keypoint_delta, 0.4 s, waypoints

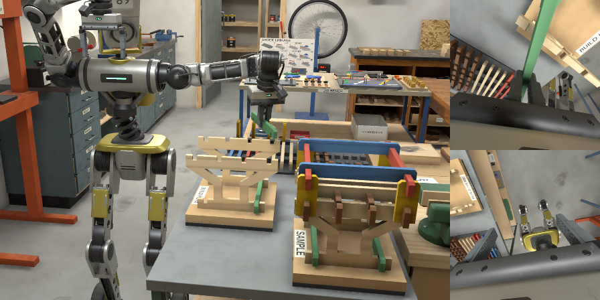R -374 208 1526, 0 100 0, -99 0 11, 110. L 128 421 1509, -4 98 19, -97 0 -24, 11. Base. Camera 661, 0 32 95, 100 -1 0

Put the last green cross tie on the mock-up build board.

R500500500 L347498429521500508501500493 B500500500
